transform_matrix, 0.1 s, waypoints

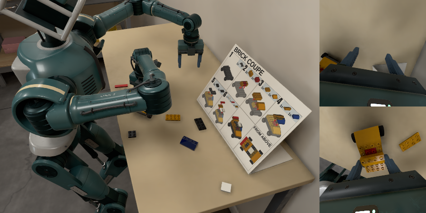R 301 92 929, 0 0 -100, 89 -46 0, 63. L 502 281 973, 1 1 -100, 100 2 1, 78. Base. Camera 376 -737 1661, -1 73 -69, 100 1 -1
right matrix: 0.458 0.889 0.002 0.301 0.889 -0.458 0.004 0.092 0.005 0.000 -1.000 0.929; gripper: 0.063
left matrix: -0.023 1.000 0.008 0.502 1.000 0.023 0.010 0.281 0.010 0.009 -1.000 0.973; gripper: 0.078
base: 0.000 0.000 0.000

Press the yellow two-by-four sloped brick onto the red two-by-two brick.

right matrix: 0.463 0.886 -0.004 0.300 0.886 -0.463 -0.007 0.089 -0.008 0.000 -1.000 0.913; gripper: 0.054
left matrix: -0.018 1.000 0.002 0.502 1.000 0.018 0.006 0.281 0.006 0.002 -1.000 0.973
